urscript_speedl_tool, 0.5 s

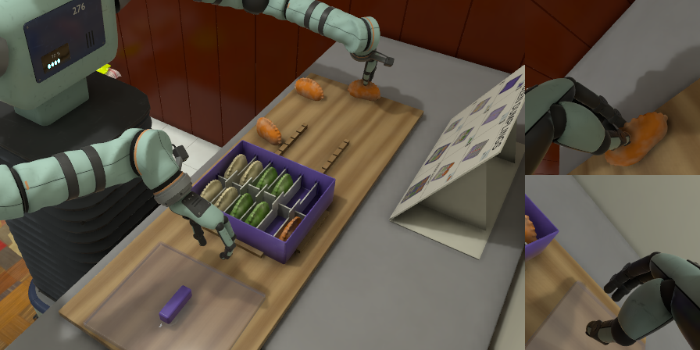R -76 715 585, 8 99 -7, 85 -11 -51, 36, tips 13 15 104, 18 64 105, 4 63 105. L 284 773 1196, 0 100 0, -41 0 -91, 2, tips 13 -33 105, 18 -46 106, 4 -47 105. Base. Camera 842, 1 68 73, 100 -1 0

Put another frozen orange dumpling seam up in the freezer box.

speedl(in_tool([-0.148, -0.058, 0.041, 0.18, 0.03, -0.02]), a=5) # right
rq_move(141) # right
set_thumb([0.000, 0.000, 0.000]) # right
set_index([0.000, 0.000, 0.000]) # right
set_middle([0.000, 0.000, 0.000]) # right
speedl(in_tool([0.000, 0.001, 0.000, 0.00, 0.00, 0.00]), a=5) # left
rq_move(255) # left
set_thumb([0.000, 0.000, 0.000]) # left
set_index([0.000, 0.000, 0.000]) # left
set_middle([0.000, 0.000, 0.000]) # left
set_base([0.000, 0.000, 0.000])
